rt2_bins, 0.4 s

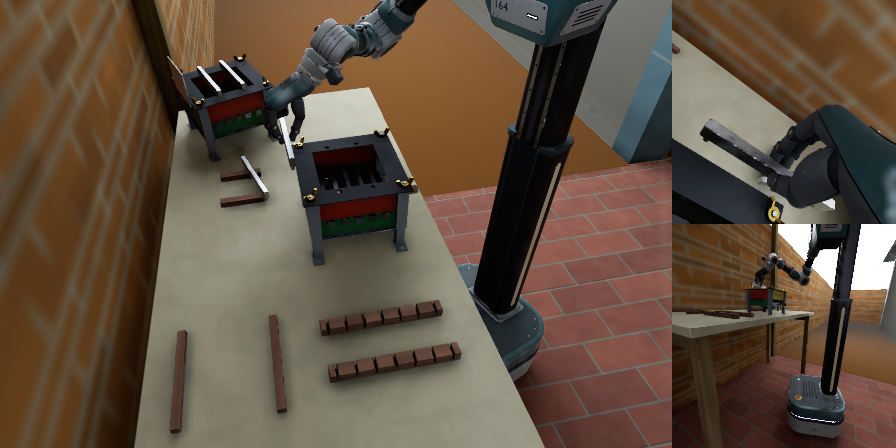R 512 -207 1025, 11 0 -99, 95 -31 11, 7, tips 15 31 124, 23 53 125, 7 53 126, -10 43 56, -22 42 50. Base. Camera 851 637 1594, -35 -64 -68, -86 51 -4

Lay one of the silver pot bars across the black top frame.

0 88 184 131 131 129 122 255 128 129 128 129 129 128 128 128 128 128 128 128 128 128 128 128 128 128
